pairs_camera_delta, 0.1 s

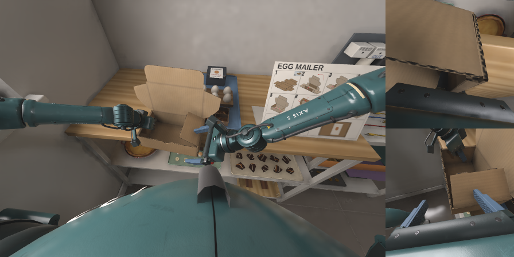R 3 60 505, -72 17 67, 25 -84 48, 110. L -195 -19 652, 12 10 99, -98 -17 14, 9. Base. Head 6 50. Camera 1355, 0 -64 -77

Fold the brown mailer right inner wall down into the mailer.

R: position x=-2 y=+0 z=+2 rotation rx=-0.4 ry=-0.5 rz=-0.5 grip=+1 | L: position x=+1 y=+5 z=+5 rotation rx=-0.1 ry=+0.5 rz=+0.0 grip=-9 | base forward=+0 left=+0 turn_left=+0.0
